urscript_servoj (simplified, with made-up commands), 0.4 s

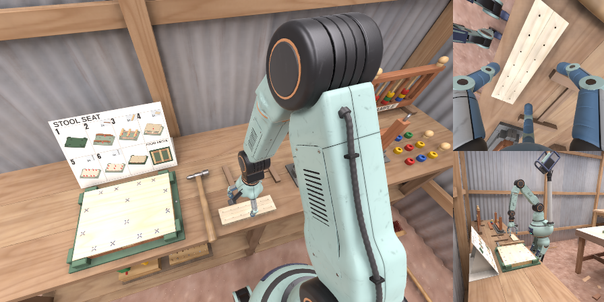R joints -3 32 132 -1 11 4, 344 19 849, 0 0 -100, 100 1 0, 105, tips 0 -61 147, 52 30 147, -52 30 147. Torso joints 308. Base. Head -16 51. Camera 43 189 1555, 61 -18 -78, -28 -96 0
servoj([-0.0531, 0.5541, 2.3058, -0.0261, 0.1915, 0.0734])
rq_move(67)
set_thumb([0.000, -0.061, 0.147])
set_index([0.052, 0.030, 0.147])
set_middle([-0.052, 0.030, 0.147])
set_torso([0.308])
set_base([0.000, 0.000, 0.0000])
set_head([-0.2836, 0.8872])

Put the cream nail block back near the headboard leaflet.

servoj([-0.0557, 0.6442, 2.2878, -0.0446, 0.1213, 0.1026])
set_thumb([0.000, -0.060, 0.146])
set_index([0.053, 0.030, 0.147])
set_middle([-0.053, 0.030, 0.147])
set_base([0.000, 0.000, 0.0001])
